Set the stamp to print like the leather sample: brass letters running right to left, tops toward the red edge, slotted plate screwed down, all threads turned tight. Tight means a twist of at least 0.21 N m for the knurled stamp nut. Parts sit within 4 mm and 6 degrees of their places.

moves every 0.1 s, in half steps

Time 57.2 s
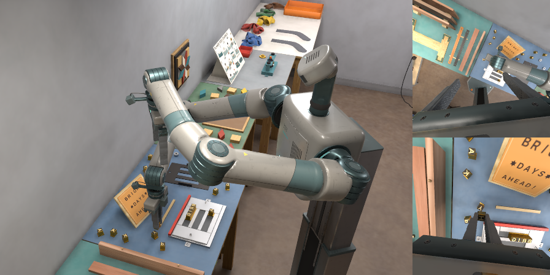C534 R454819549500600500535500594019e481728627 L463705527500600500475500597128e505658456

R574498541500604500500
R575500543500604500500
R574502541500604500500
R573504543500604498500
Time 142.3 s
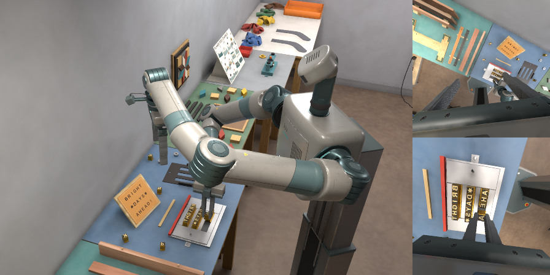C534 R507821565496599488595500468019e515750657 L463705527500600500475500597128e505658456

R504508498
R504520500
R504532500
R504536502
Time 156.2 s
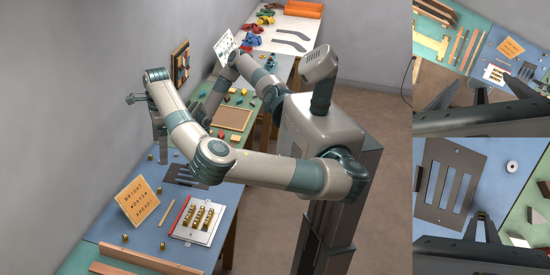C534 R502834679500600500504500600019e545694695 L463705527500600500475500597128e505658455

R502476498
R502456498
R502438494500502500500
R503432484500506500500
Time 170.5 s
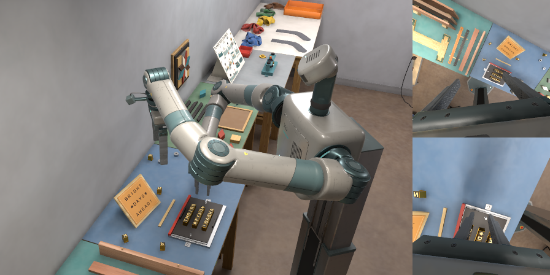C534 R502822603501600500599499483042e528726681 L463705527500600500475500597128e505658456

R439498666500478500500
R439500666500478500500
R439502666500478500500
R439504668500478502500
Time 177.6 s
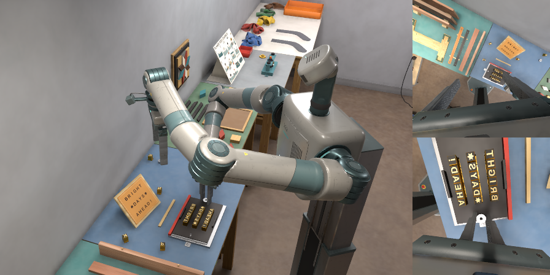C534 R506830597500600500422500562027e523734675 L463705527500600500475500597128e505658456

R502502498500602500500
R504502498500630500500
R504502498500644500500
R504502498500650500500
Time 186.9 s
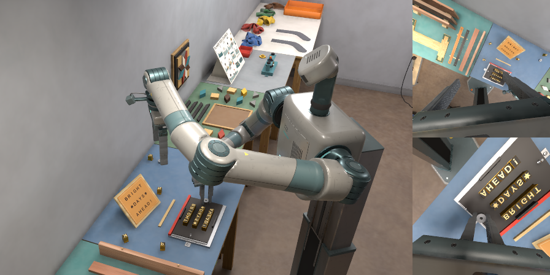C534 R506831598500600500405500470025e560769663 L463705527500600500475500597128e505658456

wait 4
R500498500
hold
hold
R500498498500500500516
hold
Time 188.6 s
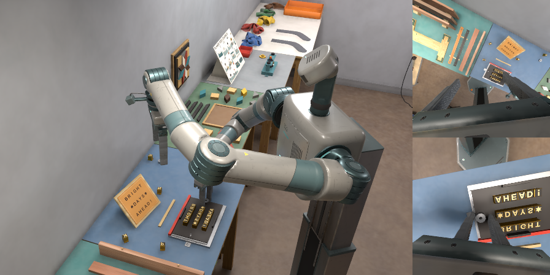C534 R506831598500600501449501414041e552761669 L463705527500600500475500597128e505658456

R504498500498350500500
R504498498498350500500
R504498498500350500500
R502498498500350500500
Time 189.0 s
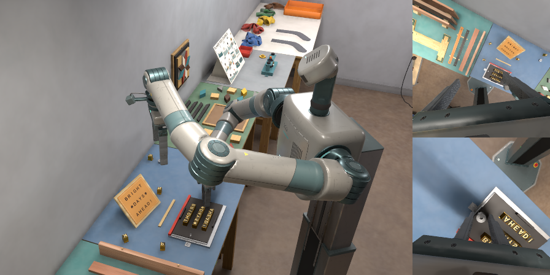C534 R506831598500600500534500406041e542752673 L463705527500600500475500597128e505658456

R502498498500348500500
R502498500500348498500
R502496500500350498500
R502496500498350500500
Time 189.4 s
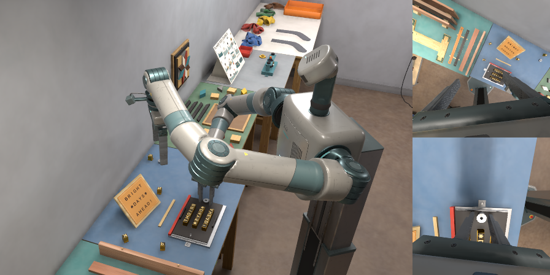C534 R506831598500600501595500468041e535745675 L463705527500600500475500597128e505658456

R502496498498350500500
R504498498498348500500
R502498498500350500500
R502498498500350500500
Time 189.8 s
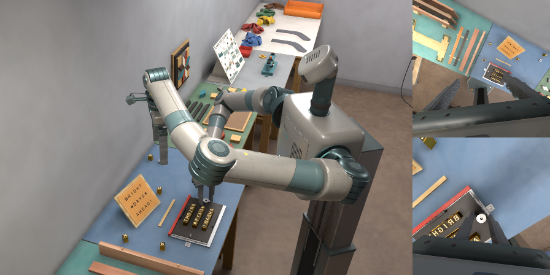C534 R506831598500600500590500544041e530740675 L463705527500600500475500597128e505658456

R502498498500350500500
R502498500500348500500
R502498500500348500500
R502498498500350500500
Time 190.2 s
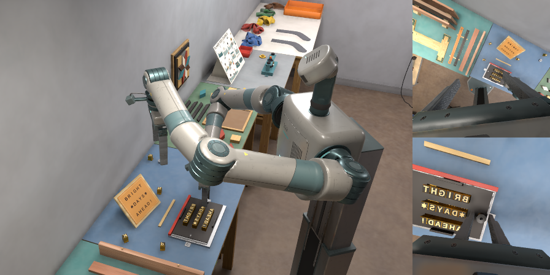C534 R506831598500600500522500598041e526736675 L463705527500600500475500597128e505658456

R502498498500350500500
R502498498500350500500
R502498498500364500500
R504498498500390500500
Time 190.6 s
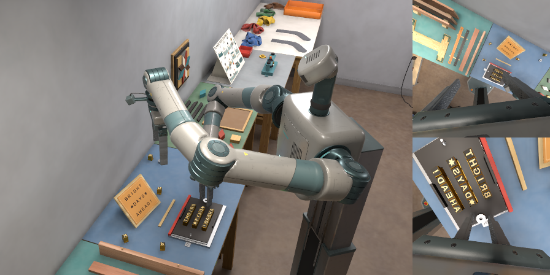C534 R506831598500600500433500574041e522733675 L463705527500600500475500597128e505658456

R504498498500426500460e482486495
R504498498500460500500
hold
hold
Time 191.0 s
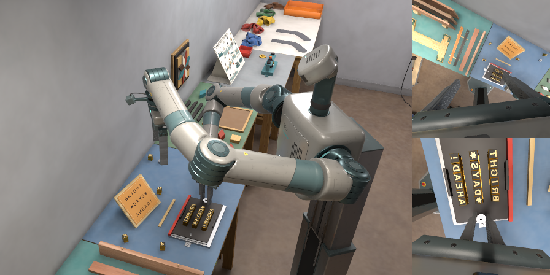C534 R506831597501600500416500555026e520731674 L463705527500600500475500597128e505658456

R502498500500516500500
R502498500500548500500
R502498500500584500500
R502498500500618500500
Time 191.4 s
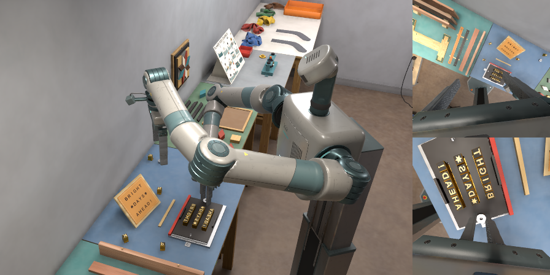C534 R506831598500600500437500578025e521732675 L463705527500600500475500597128e505658456

R502498500502638500500
R502498498502648500500
R502498498502650500500
R502498498500650500500
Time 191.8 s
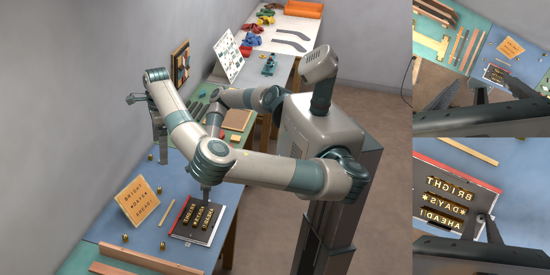C534 R506831598500600500518500598025e525735675 L463705527500600500475500597128e505658456

R502498498500650500500
R502498498500650500500
R502498498500652500500
R502498498500652500500
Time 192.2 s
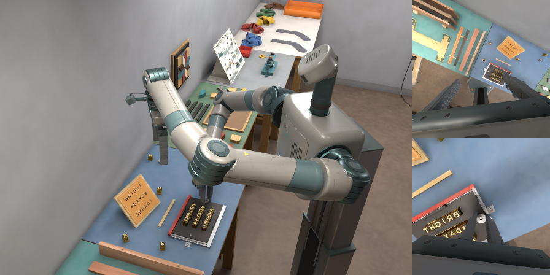C534 R506831598500600500588500547025e530740675 L463705527500600500475500597128e505658456

R502498496500652500500e520524495
R500498496500650498500
R500498496500650498500
R500498496500650500500
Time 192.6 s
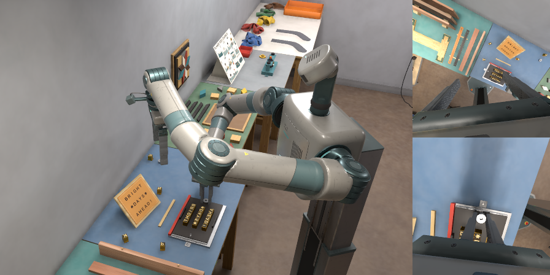C534 R506831598500600500592500462025e534744675 L463705527500600500475500597128e505658456

R500498496500652500500
R500498496500652500500
R500498498500652500500
R498498498500650500500
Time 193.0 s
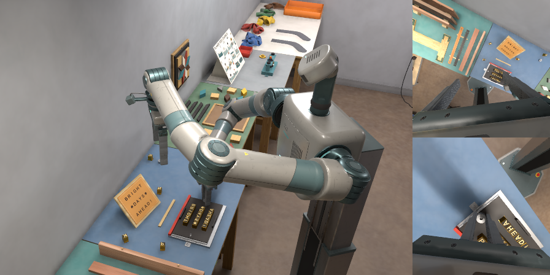C534 R506831598501600500528500404025e541750674 L463705527500600500475500597128e505658456

R498498498500650500500
R498498498500650500500
R498498498500652500500
R498498498502652500500
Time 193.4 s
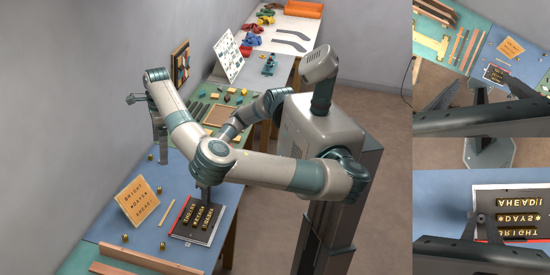C534 R506831598501600500443500418025e550759670 L463705527500600500475500597128e505658456

R498498498502638500500
R498498500502610500500
R500498500502574500500
R500498500502540500500
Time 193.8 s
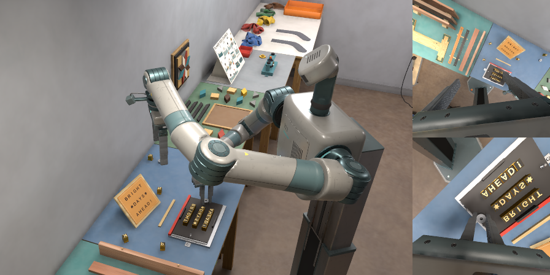C534 R506831597500600499406500466025e559768664 L463705527500600500475500597128e505658456

hold
hold
hold
R500498500502498500516
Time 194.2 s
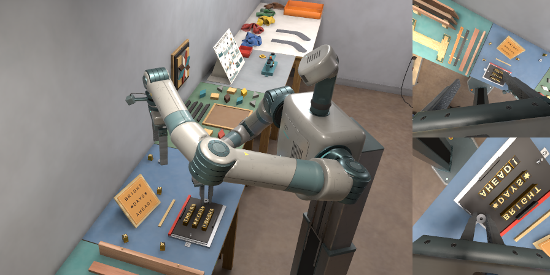C534 R506831597500600500404500470025e560769663 L463705527500600500475500597128e505658456

hold
hold
hold
R502496498500494500500
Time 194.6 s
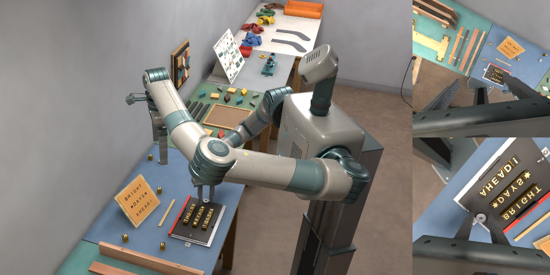C534 R506832598501600500405501470041e560769663 L463705527500600500475500597128e505658456

R502496496500468500500
R502498498500436500500
R502498498500398500500
R502498500500372500500
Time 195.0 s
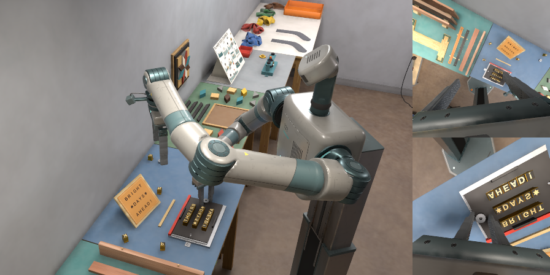C534 R506831597500600501425501434041e555765666 L463705527500600500475500597128e505658456

R502498498498356500500
R504498498498352500500
R504498498498350500500
R504496498498350500500
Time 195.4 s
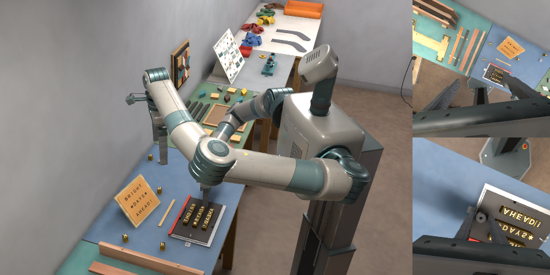C534 R506832597500600500502500400041e545755672 L463705527500600500475500597128e505658456

R502496498498350500500
R502498500500350500500
R502498500500350500500
R502498500500350500500
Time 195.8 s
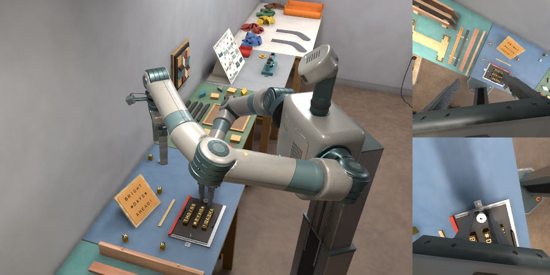C534 R506831598500600501579500439041e537747674 L463705527500600500475500597128e505658456

R502498498498350500500
R502498498500348500500
R504498498500348500500
R502496498500348500500
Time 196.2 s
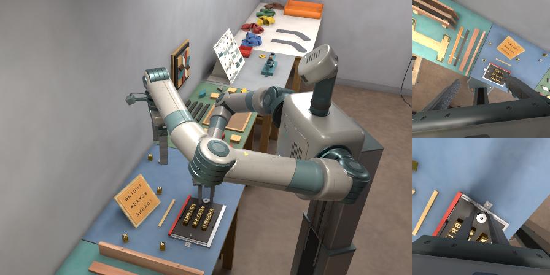C534 R506831597500600500597500523041e532742675 L463705527500600500475500597128e505658456

R502496500500350498500
R502498498500350500500
R502498498500350500500
R502498498500350500500
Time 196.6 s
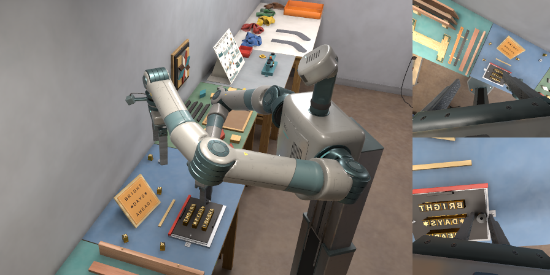C534 R506831597500600500543500590041e527738675 L463705527500600500475500597128e505658456

R502498498500350500500
R502498500500348500500
R502498500500348500500
R502498498500354500500
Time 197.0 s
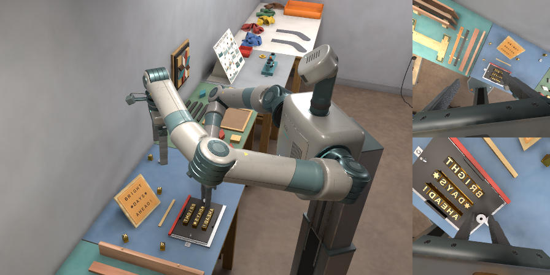C534 R506831598500600500457500590041e523734675 L463705527500600500475500597128e505658456

R502498498500376500500
R502498498500406500460
R504498500500444500500
hold
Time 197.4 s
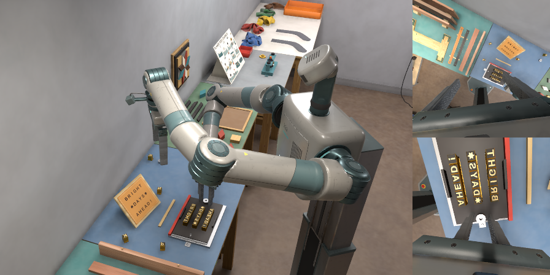C534 R506831598500600500417500556041e521732674 L463705527500600500475500597128e505658456

hold
hold
hold
hold
hold
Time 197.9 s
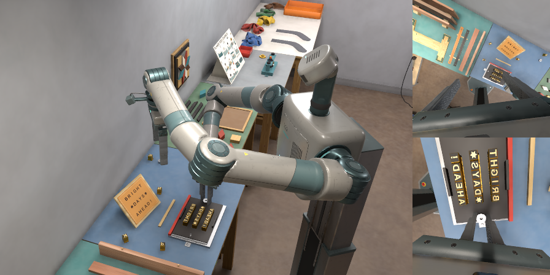C534 R506831598500600500417500555025e521731674 L463705527500600500475500597128e505658456

R500498498500506500500
R500498498500532500500
R500498498502564500500e500506498
R500498498502602500500
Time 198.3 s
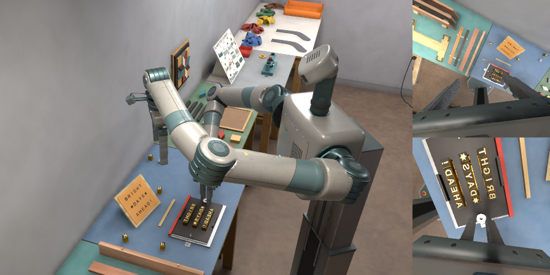C534 R506831598500600500431500572025e521732675 L463705527500600500475500597128e505658456

R500498498502628500500
R502498498500644500500
R502498498500650500500
R502498498500652500500
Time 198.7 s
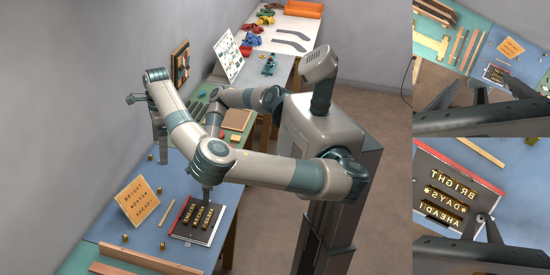C534 R506832598500600500507500600025e524735675 L463705527500600500475500597128e505658456

R500498498500652500500
R500498498500652500500
R500498498500652500500
R500498498500650500500
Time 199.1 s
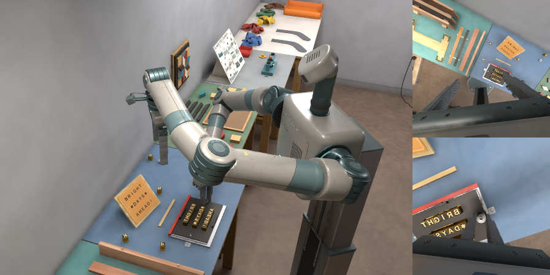C534 R506832598500600500582500557025e529739675 L463705527500600500475500597128e505658456

R500498498500650500500
R500498498500650500500e522526495
R500498498500652498500
R500498498500652498500
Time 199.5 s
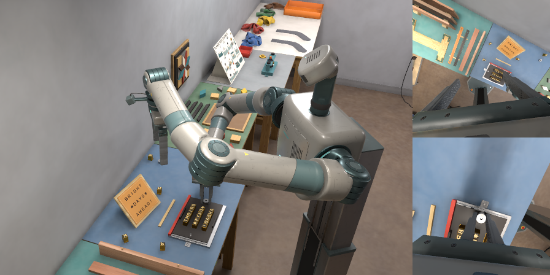C534 R506832598500600500596500472025e534743675 L463705527500600500475500597128e505658456

R500498498500652498500
R500498498500650500500
R500498498500650500500
R500498498500652500500
